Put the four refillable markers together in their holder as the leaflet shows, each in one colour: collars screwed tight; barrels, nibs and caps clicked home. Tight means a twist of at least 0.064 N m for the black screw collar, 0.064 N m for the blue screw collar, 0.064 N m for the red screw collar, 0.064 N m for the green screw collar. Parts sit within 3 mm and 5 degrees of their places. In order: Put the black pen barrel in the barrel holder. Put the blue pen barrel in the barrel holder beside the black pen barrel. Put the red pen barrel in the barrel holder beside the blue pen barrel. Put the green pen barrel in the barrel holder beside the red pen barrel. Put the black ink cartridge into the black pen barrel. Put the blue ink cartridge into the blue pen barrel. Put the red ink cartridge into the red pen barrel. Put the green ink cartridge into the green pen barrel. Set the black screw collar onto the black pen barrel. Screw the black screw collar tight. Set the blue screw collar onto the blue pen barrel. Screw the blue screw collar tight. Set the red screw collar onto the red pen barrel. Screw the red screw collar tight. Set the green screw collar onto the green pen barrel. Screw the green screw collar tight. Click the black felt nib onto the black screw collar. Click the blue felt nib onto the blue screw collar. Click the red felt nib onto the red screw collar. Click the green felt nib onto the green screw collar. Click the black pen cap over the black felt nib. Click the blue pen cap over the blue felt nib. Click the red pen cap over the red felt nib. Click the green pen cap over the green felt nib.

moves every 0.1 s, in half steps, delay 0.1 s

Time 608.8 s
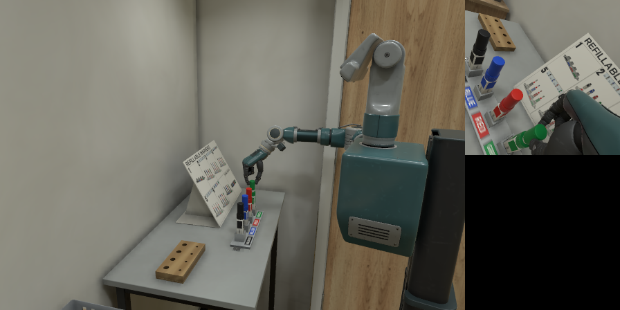C515 R521610572498600502404498473009t517530624i515562626m507545562r490543556l478542550e622560552

hold
hold
R502498499497500502500
R503498501492500502500
R501500502490500503500
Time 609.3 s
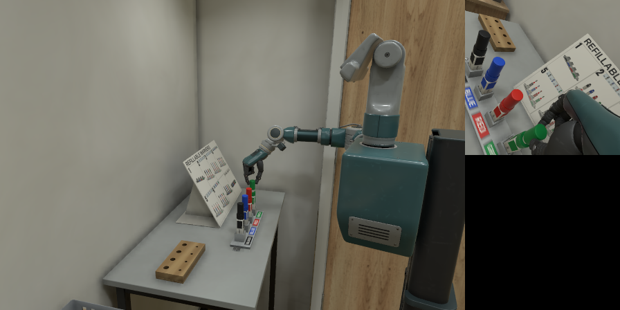C515 R521610572497600499404497473009t517530624i515562626m507545562r490543556l478542550e622560552

R500504500t499512496i502486495
R501504497
hold
hold
hold
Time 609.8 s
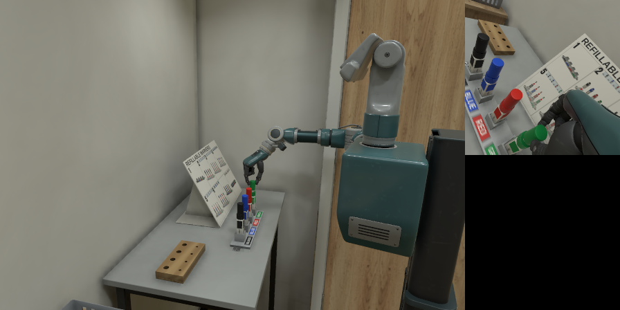C515 R521611572496600497404495473010t515529624i515561625m507545562r490543556l478542550e622561552

Rt502517495i502485495m500500501l500499501
R501500497t503526491i504476490
R501506497t504529489i505473488
R501512497t504529489i502471487
R502516496t509528489i497471486
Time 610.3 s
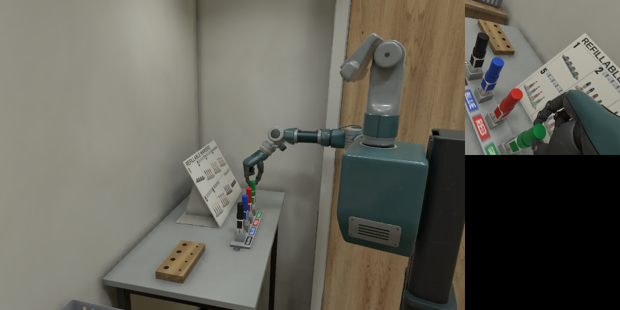C515 R521611572496600497404495473007t511532623i522561625m507545563r490543556l478541551e621561552

R502514496i502471486
R503514498t510529488m500500499
Ri506472487
hold
hold
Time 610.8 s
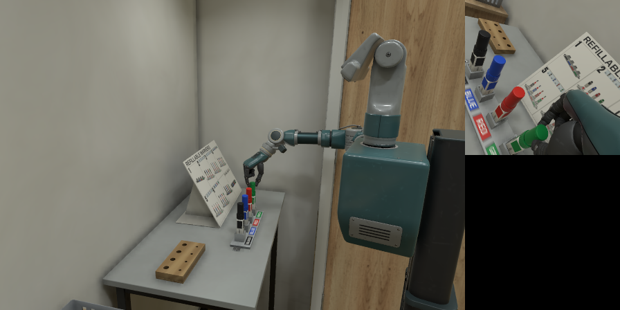C515 R521613572495600497404495473008t514530624i515561625m507545562r490543556l478541551e621561552

R501504497t504515496i502485495
R501500497t500500501i500499500
R501500497t500499500i500501500
Rt500499500i500502500
Rt501499499i500502500
R502494496t501498500i500502500
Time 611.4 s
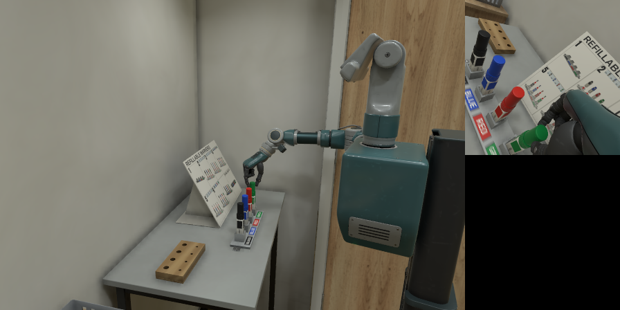C515 R521613572496600497404495473012t513528624i515564625m507545562r490543556l478541551e621561552

R501474497t501492500i500509500m500498503r500498503l500500501
R501452502t501489501i500512500m500499507r500499503l501498505
R507436519502500499500t501492500m499499509r500498506l501499504
R512428539502500496500
R513426553504500495500m499500505r500500504l500500502
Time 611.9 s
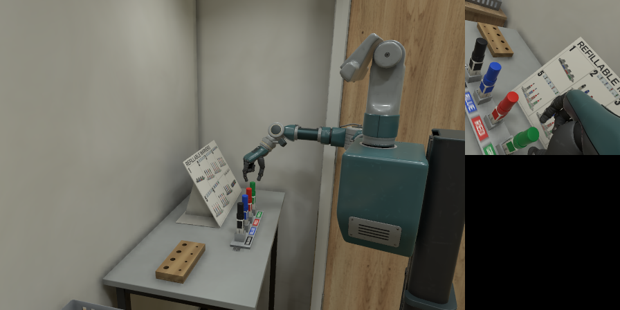C515 R523601576497600498404496473028t515517624i515576626m506543571r490541562l478540555e621559552

R513432553504500495500m500500503r500500502
R512456542504500495500r500500502l500500502
R509480527r500500502
R505496511r500500502l500500502
Rr500499501
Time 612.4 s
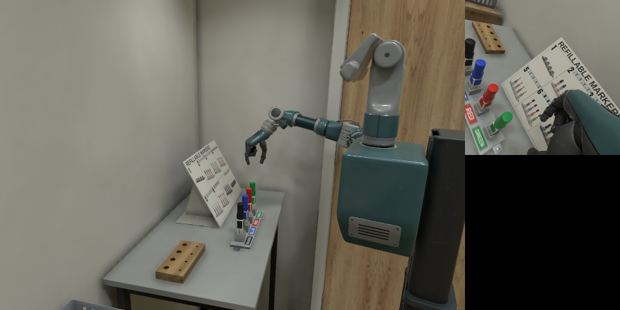C515 R525592586499600500404499473028t515517624i515577626m506543574r490541565l478540558e616558553

Rr500499501l501500501
Rl501499501
R501500497
hold
hold
